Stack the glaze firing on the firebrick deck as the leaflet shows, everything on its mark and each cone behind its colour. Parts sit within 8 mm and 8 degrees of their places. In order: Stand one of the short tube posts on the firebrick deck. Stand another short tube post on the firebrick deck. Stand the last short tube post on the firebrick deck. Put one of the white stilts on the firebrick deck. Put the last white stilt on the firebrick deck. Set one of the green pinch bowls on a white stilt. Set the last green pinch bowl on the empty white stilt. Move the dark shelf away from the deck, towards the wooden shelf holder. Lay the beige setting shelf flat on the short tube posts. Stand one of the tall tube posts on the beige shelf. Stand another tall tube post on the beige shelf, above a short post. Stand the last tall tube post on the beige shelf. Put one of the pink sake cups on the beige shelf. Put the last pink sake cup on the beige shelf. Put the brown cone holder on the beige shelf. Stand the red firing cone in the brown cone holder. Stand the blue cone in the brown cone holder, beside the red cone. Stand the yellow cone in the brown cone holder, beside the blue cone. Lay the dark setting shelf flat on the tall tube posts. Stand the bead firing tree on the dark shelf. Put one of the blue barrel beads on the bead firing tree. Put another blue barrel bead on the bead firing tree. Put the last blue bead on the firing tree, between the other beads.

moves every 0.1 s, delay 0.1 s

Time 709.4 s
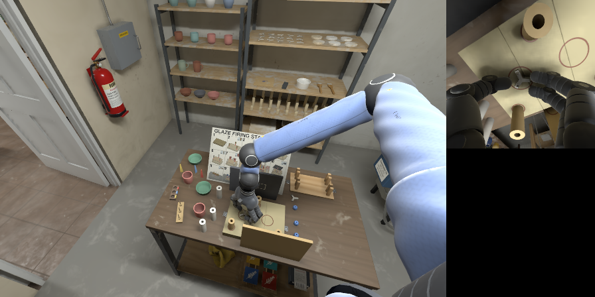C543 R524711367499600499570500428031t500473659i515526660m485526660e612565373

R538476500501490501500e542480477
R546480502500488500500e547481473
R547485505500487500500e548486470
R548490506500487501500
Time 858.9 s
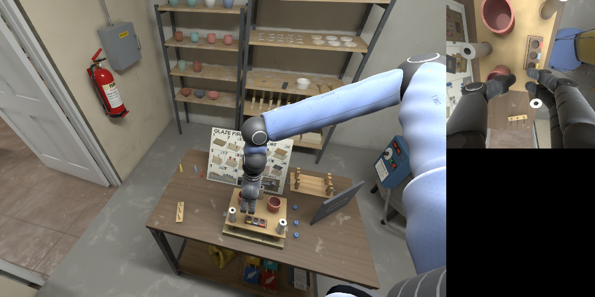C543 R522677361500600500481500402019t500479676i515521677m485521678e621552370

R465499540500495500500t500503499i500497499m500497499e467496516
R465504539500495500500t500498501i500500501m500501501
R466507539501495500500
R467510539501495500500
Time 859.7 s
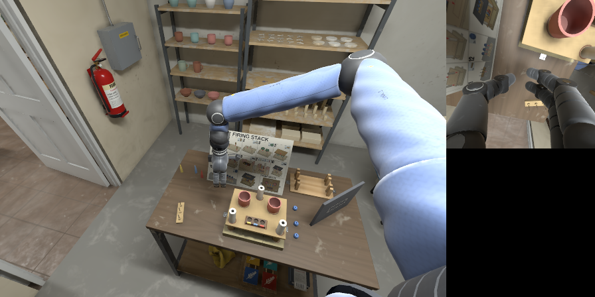C543 R494683397500600499497499400020t500478677i515521678m485521678e591553382

R467511540501495501500
R467512540501494501500
R468513539501495500500e456508506
R469514538501495500500
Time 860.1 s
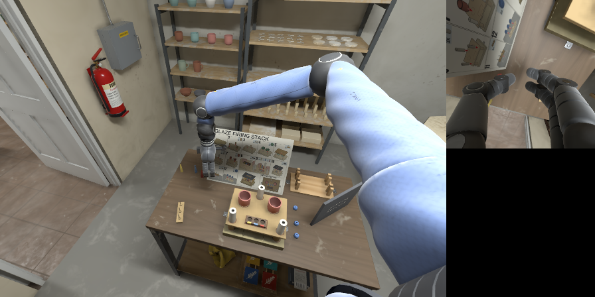C543 R480688415500600498505498400020t500478677i515521678m485521679e574556385

R471515535502495500500
R475517530502496501500
R483517520
R492518511501499500500
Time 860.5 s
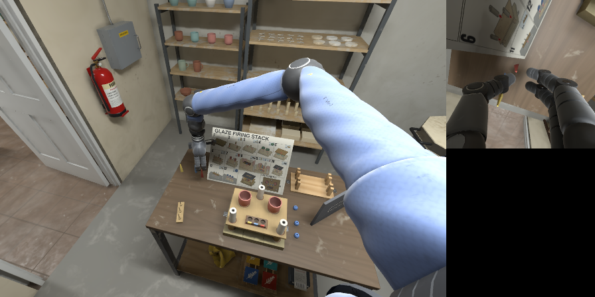C543 R469695430500600499511499401020t500478677i515520678m485521679e556560387

R497512504
R498504500
hold
hold
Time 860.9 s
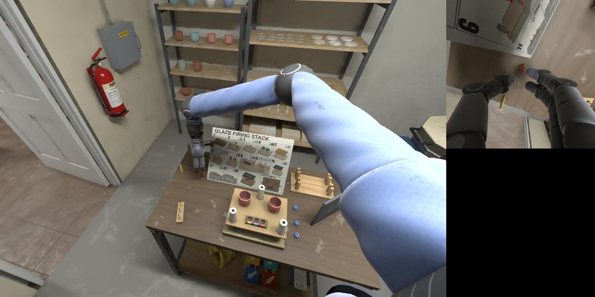C543 R467700432501600499512499401020t500478677i515520678m485521679e551564386

hold
hold
R500507497
R499515495501499500500
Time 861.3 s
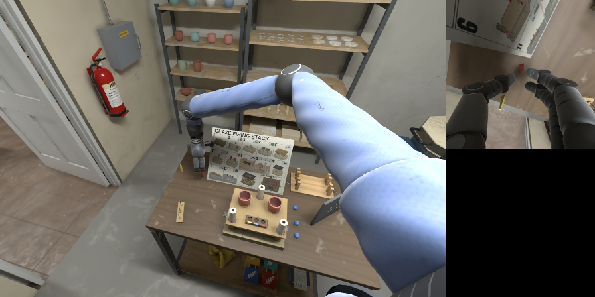C543 R467700432500600500512500401020t500478677i515520678m485521679e551564386

R499522495
R500523498
R500523498500500501500
R499519498
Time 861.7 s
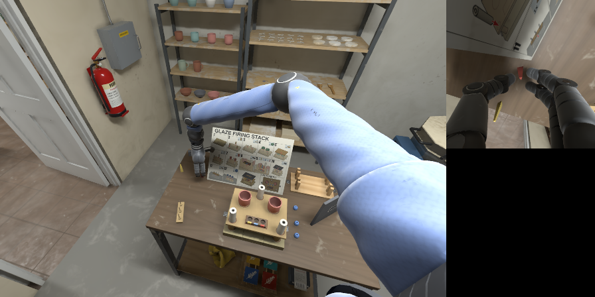C543 R467710431500600500513500401020t500478677i515520678m485521679e549570386

R499513498
R499509498
R499504499
hold
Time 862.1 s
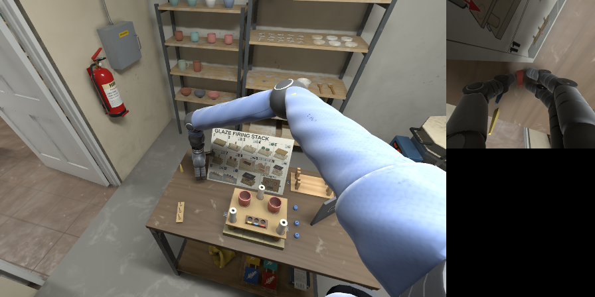C543 R467716431500600500513500401020t500478677i515520678m485521679e548575385

hold
hold
R500497499
R500496499500500499500e495498499
R500496499e492498500
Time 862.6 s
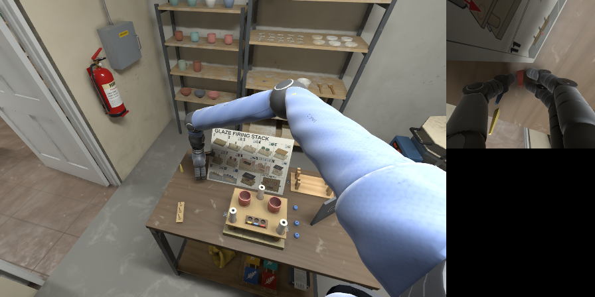C543 R467716431500600500513500401020t500478677i515520678m485521679e548575385

hold
hold
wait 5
Rt500505500i500494500m500494500
hold
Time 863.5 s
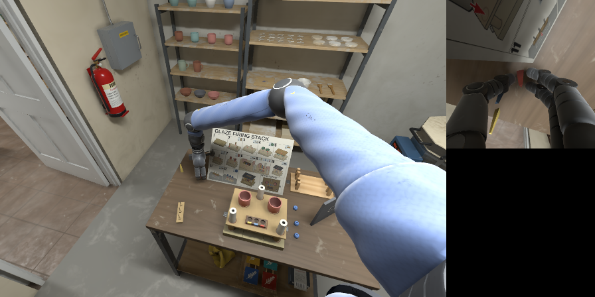C543 R467716431500600500513500401020t500478677i515520678m485521679e547574385

Rt500506500i500494500m500494500
Rt500506500i500494500m500494500
Rt500505500i500494500m500494500
Rt500506500i500494500m500494500
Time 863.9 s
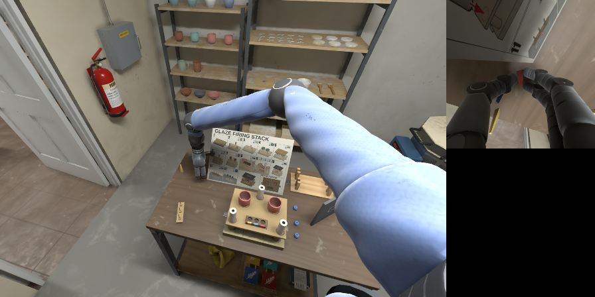C543 R467716431500600500513500401007t500485677i515514679m485514679e547574385

Rt500502499i500498499m500498499
R500499499t500504498i500496498m500498499
R500499499t500503498
Rt500504498i500494498m500498499
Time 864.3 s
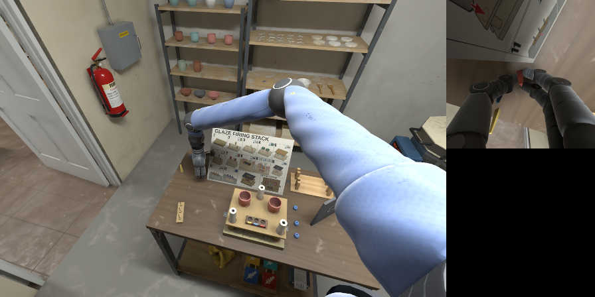C543 R468716431500600500513500401002t500487677i515513679m485509678e547574385

Rt500504499
hold
hold
R500492499
